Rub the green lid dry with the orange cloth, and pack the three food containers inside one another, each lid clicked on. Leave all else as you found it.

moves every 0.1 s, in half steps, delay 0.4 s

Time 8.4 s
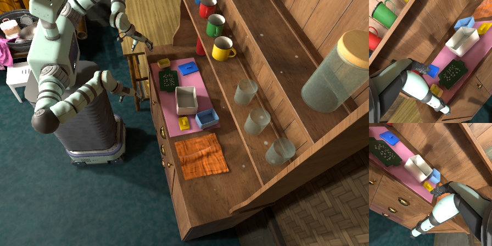C559 R457759434500600500600500509081t513490603i518589604m503590605e391706370 L464747510500600500400500491081t513510603i518411604m503410605e423693581

Re508476503 Le502490498
Re506482503 Le502494498
Re506486501 Le502494500
L498494502
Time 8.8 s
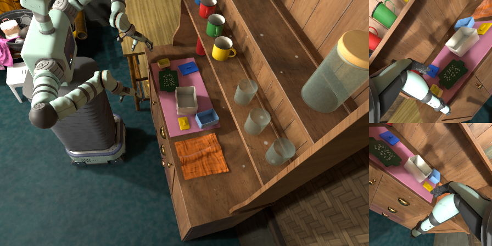C559 R457759434500600500600500509081t513490603i518589604m503590605e393697371 L464747510500600500400500491081t513510603i518411604m503410605e423689580

R496494500e502490502 Le500496500
hold
hold
hold
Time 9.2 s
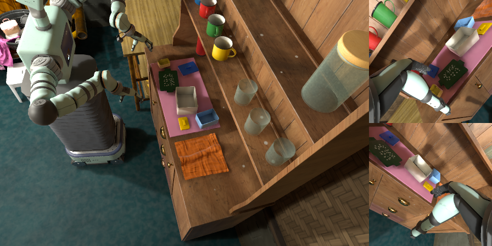C559 R457759434500600500600500509081t513490603i518589604m503590605e394693372 L464747510500600500400500491081t513510603i518411604m503410605e424687580

hold
L497508530
L494522561
L492530583
